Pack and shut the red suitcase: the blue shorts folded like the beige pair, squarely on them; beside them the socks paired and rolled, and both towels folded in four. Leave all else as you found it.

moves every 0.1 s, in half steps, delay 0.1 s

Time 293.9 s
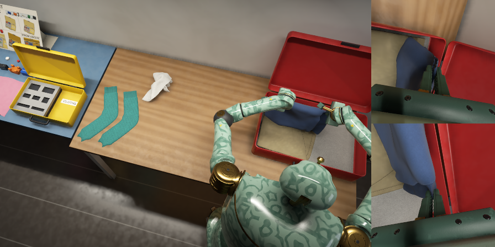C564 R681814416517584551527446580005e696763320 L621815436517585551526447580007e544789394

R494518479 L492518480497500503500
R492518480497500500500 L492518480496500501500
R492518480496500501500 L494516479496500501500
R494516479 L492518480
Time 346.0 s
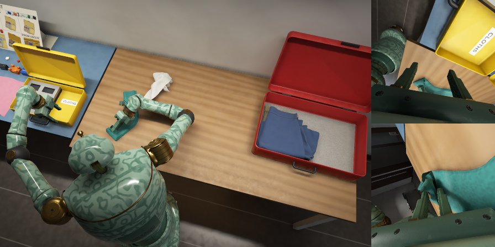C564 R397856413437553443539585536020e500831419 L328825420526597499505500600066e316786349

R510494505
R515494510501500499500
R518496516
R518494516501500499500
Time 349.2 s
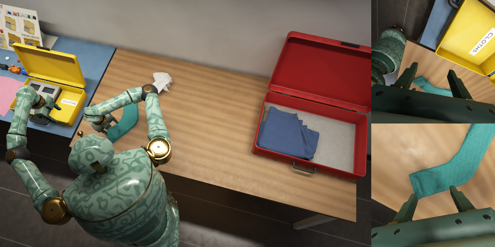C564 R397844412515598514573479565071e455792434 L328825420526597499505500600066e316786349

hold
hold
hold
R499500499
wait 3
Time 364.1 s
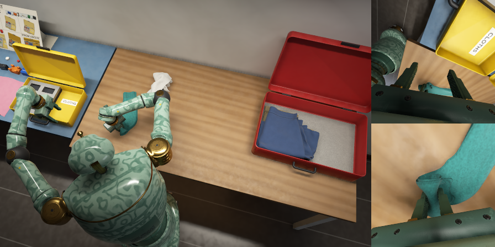C564 R405863420510599510573486567021e469806434 L328825419526597499505500600066e316786349

R506506503496500504500
R507506502496500504494
R507506502496500504500
R504508502496500504495
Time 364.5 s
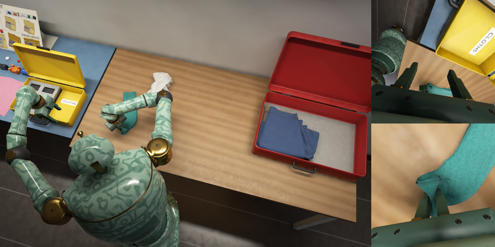C564 R406863421507599508573489567013e472807434 L328825419526597499505500600066e316786349

R506508503496500504500
R507508502494500505495
R507508502493500504495
R506508503494500503495
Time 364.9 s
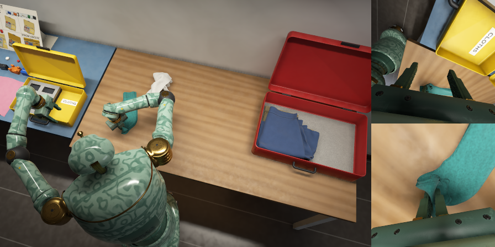C564 R406862421504600505574494567010e475808434 L328825419526597499505500600066e316786349

R506508503
hold
hold
hold
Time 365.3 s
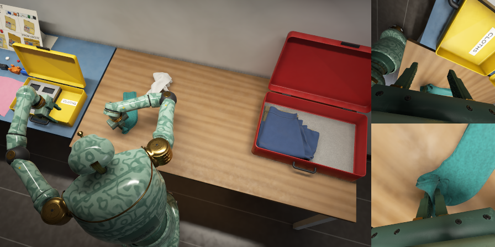C564 R407862422502600503574497568010e477808433 L328825419526597499505500600066e316786349

hold
R504500502494500505500
R504492502488502511500
R504486502487502515500
R504480502487498515500
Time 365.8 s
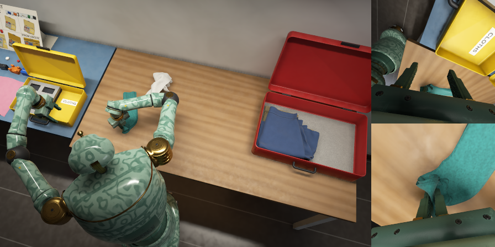C564 R407861422497600498574504567009e480809433 L328825420526597499505500600066e316786349

R507482504485490514500
R505486509484482512500
R507490510484478512500
R507490510483478514500
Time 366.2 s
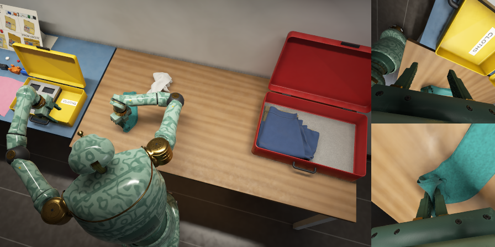C564 R408858424488598486567518572009e486809432 L328825420526597499505500600066e316786349

R508488509483478514500
R510488510483476511500
R508488509483476511500
R507488510483478514500
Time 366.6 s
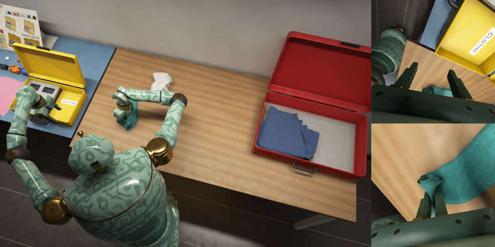C564 R410856426484594471551533579009e490809431 L328825420526597499505500600066e316786349

R510488510483478514500
R510488510483476511500
R507494510483476508500
R504500510480478505500
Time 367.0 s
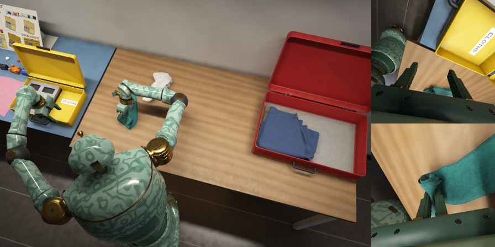C564 R412853428482588456534547581009e491809431 L328825420526597499505500600066e316786349

R503504511479478504500
R503504511480478502500
R503504511482478504500
R503504511482476504500
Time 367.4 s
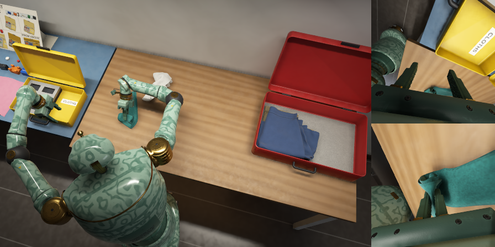C564 R412854431488580441520560577009e485808432 L328825420525597499505500600066e316786349

R504504510480476502500
R505502511480478502500
R504502513480478502500
R504502513480476502500
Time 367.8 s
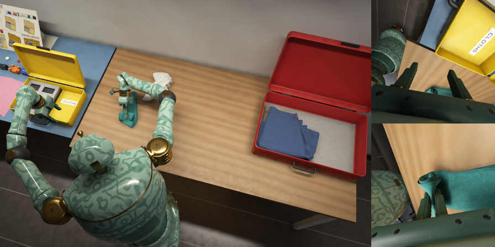C564 R413855434497569428506572569009e476807434 L328825420525597499505500600066e316786349

R504502513480476502500
R505502511482478504500
R504500507489486503500
hold
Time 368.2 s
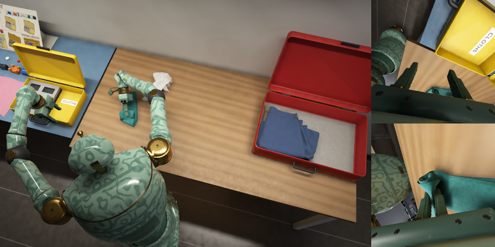C564 R413855436508559420495581559009e462804434 L328825420526597499505500600066e316786349

hold
hold
R504502502
R508502506
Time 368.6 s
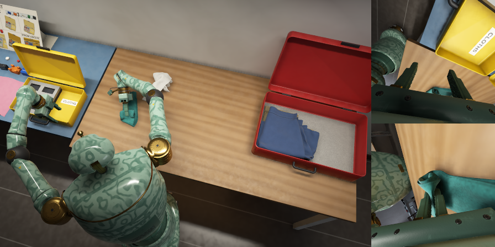C564 R413855437509559419494581558009e460804434 L328825420526597499505500600066e316786349

R511502506
R511502506500500500514
R507500504500500500503
hold
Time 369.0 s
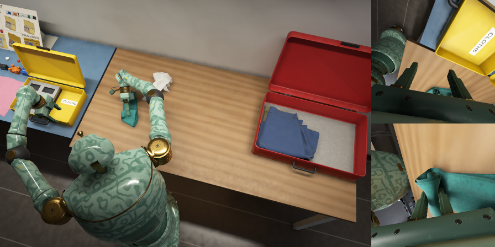C564 R415856438509559419494581558023e461804434 L328825420526597499505500600066e316786349

R500496500
R500494503501500501511
R500494511504500502500
R498494518507500502500
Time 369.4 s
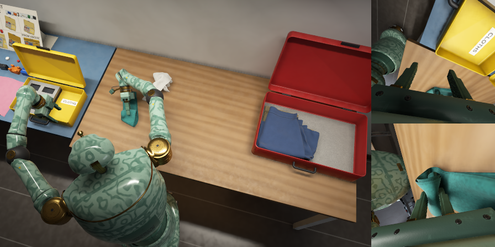C564 R415855439508559420494581559024e460803434 L328825420526597499505500600066e316786349

R498492521508500500500
R499492523508500500500
R498494524510500502500
R498494524510500502500
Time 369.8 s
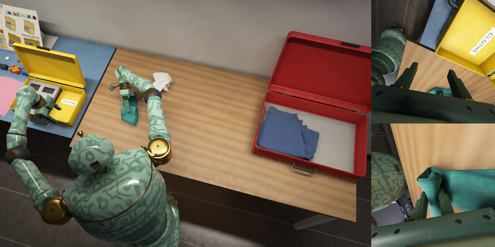C564 R415854444508564423493577563024e458801434 L328825420526597499505500600066e316786349

R498492524510498502500
R498492521511498500510
R498486516517500500500
R498476510524500502511
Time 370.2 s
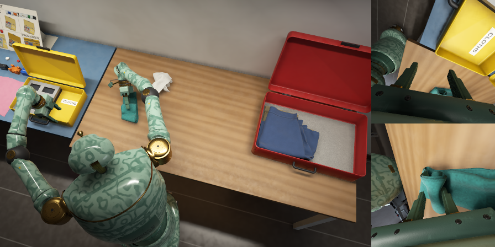C564 R414853449508570429492571569034e455799433 L328825420526597499505500600066e316786349

R498470507528500504500
R496470507528500504510
R496470507528502504500
R496472504528500504504
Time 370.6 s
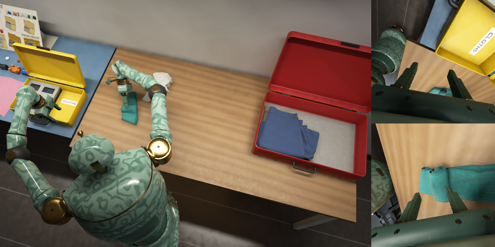C564 R414847451506583445491556582055e465794435 L328825420526597499505500600066e316786349

R499482493528500504500
R501492477528500504503
R502496473531500504500
R502494473531500504504
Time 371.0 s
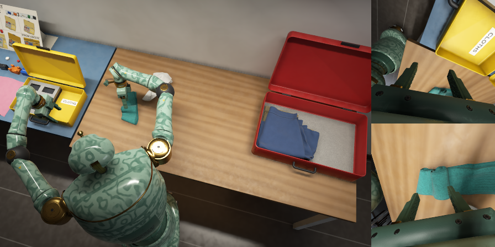C564 R414844449504593464490536593062e475792435 L328825420526597499505500600066e316786349

R501494472530500505500
R501496472528500504504
R502494473528500504500
R501494475528500504503
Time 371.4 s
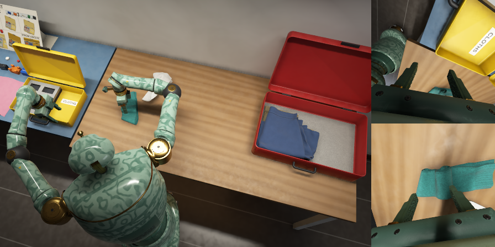C564 R414843443501599487489513599070e483792434 L328825420526597499505500600066e316786349

R502494473531500504500e518504496
R502494473531500504504
R502494473530500502500
R501492475527498502500
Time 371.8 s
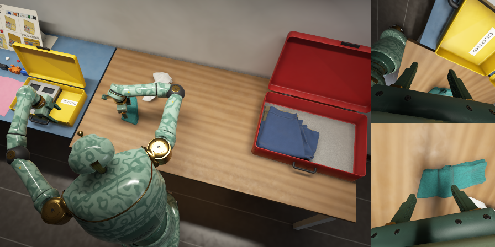C564 R414842438498599510490490599077e487793433 L328825420526597499505500600066e316786349

R500494483516498502500
hold
R501500499500500500500
hold
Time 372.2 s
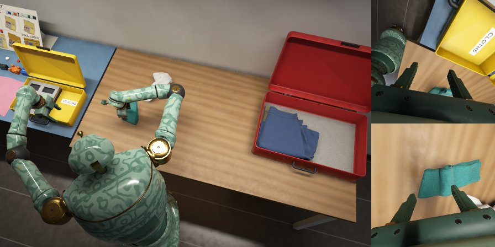C564 R414841435497598520489480597077e488792433 L328825420526597499505500600066e316786349

R500500503500500500496
R501508518499500499500
R500516535499500499496
R502518542497500500500
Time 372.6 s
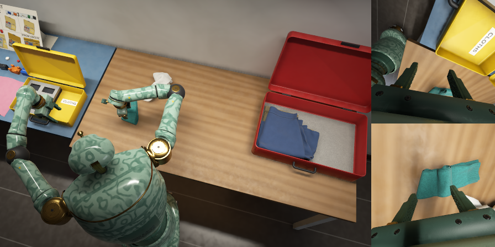C564 R414843438498598520489480597070e488792433 L328825420526597499505500600066e316786349

R500518544497500500496
R502518542497500500500
R500518541
R502520526
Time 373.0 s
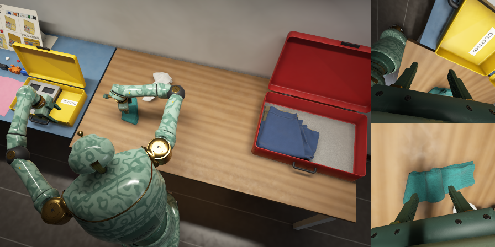C564 R414847448498599517489483598066e488794433 L328825420526597499505500600066e316786349

R501524507500500500500
R501524499
R499524499
R499524499
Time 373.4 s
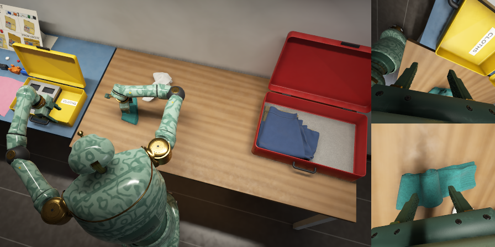C564 R414852450498599517489483598066e488796433 L328825420526597499505500600066e316786349

R500526497
R501524499
R501522499
R501514499
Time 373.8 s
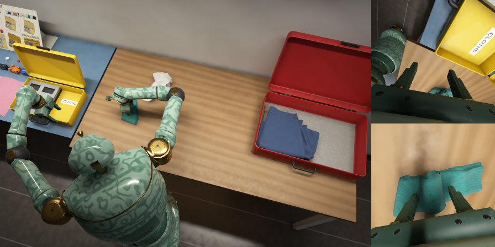C564 R414858450498599517489483598066e487799433 L328825420526597499505500600066e316786349

hold
hold
hold
R500500500500500500491
hold
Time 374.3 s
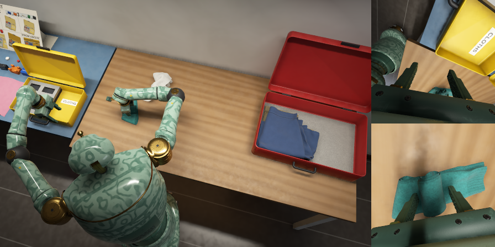C564 R414859450498599517489483598066e487800433 L328825420526597499505500600066e316786349

hold
hold
R501500499500500500491
hold
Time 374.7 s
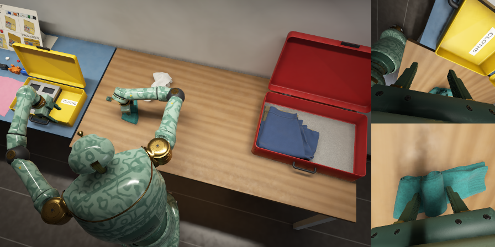C564 R414859450498599517489483598047e487800433 L328825420526597499505500600066e316786349

R500500500500500500490
hold
hold
hold
R501500499501500501490
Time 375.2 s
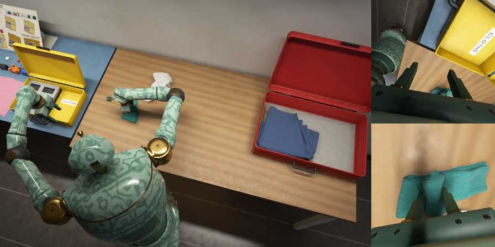C564 R414859450498599516489483598038e487800433 L328825420526597499505500600066e316786349

hold
R501500499500500500500
hold
hold
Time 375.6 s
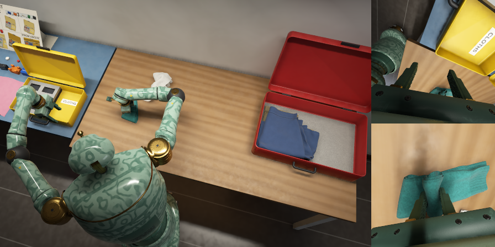C564 R414860450498599517489483598028e488800433 L328825420526597499505500600066e316786349

R500498500500500500490
hold
R500500500
R501500499500500500492
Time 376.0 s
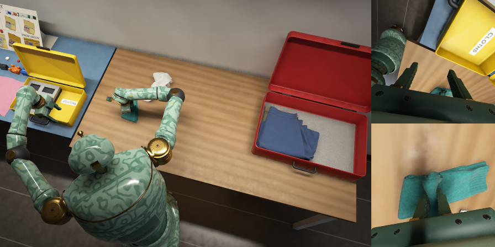C564 R414860450498599517489483598018e488800433 L328825420526597499505500600066e316786349

R501500499
R501500499500500500494
R499500499500500500494
R499500499500500500495
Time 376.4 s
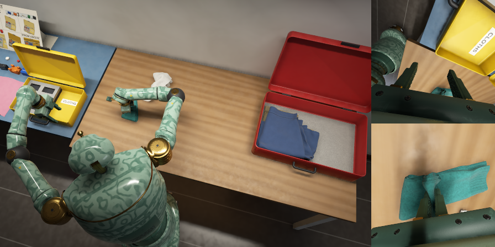C564 R414860450498599516489483598009e488800433 L328825420526597499505500600066e316786349

R501500499500500500495
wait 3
R500500500
hold
hold
R499490493497500500500
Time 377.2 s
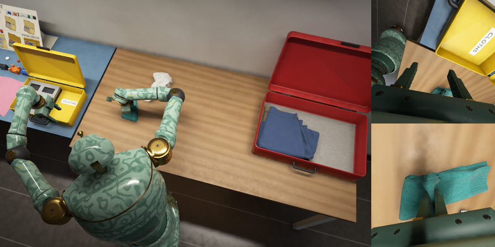C564 R414860450498599516489483598009e488800433 L328825420526597499505500600066e316786349

R499482487492500500500
R499476484490500498500
R500476486490502498500
R500476486487502498500
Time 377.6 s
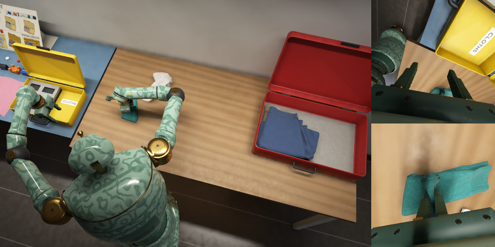C564 R414857448498599512489488599009e487799433 L328825420526597499505500600066e316786349

R499478484487502498500
R499480479486510500500
R499482476484520501500
R499482473482524501500
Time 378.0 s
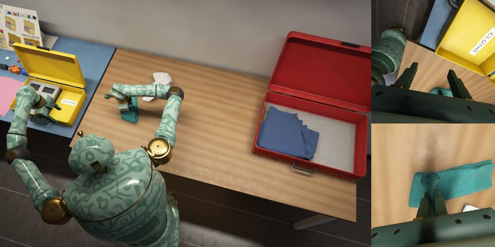C564 R414852444499600503492497600009e486797434 L328825420526597499505500600066e316786349

R499484473482524501500
R499484473483524502500
R499482473482526501500
R498482472482526501500
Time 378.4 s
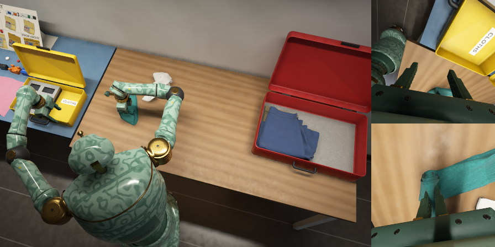C564 R414849439498600491509510599009e487798433 L328825420526597499505500600066e316786349

R497486473482524501500
R495494474480524505500
R492504477479524509500
R491510476477524511500
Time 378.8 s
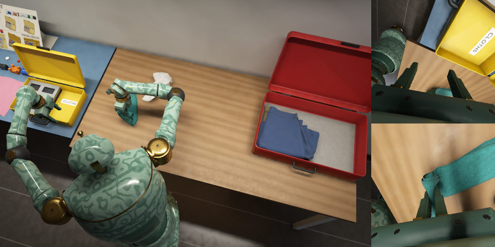C564 R413846433493597478527523593009e488800433 L328825420526597499505500600066e316786349

R491510476477524511500
R489508477480524511500
R489508477480524511500
R489508477477522511500
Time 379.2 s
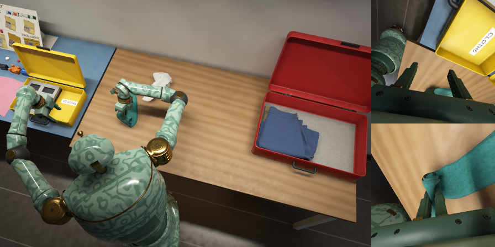C564 R411849428481592465540540582009e492806431 L328825420526597499505500600066e316786349

R491510479477522511500
R492514486478518512500
R496518490477514516500
R496520493477512519500
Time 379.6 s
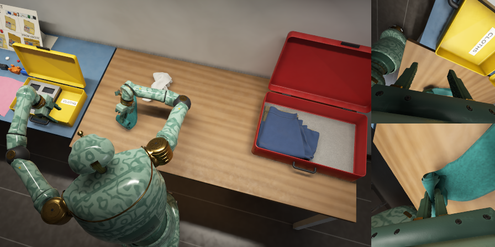C564 R409851424468583455548556568009e496812429 L328825420526597499505500600066e316786349

R496520493478510518500
R496518493478510518500
R497516494480510516500
R499512496487506510500
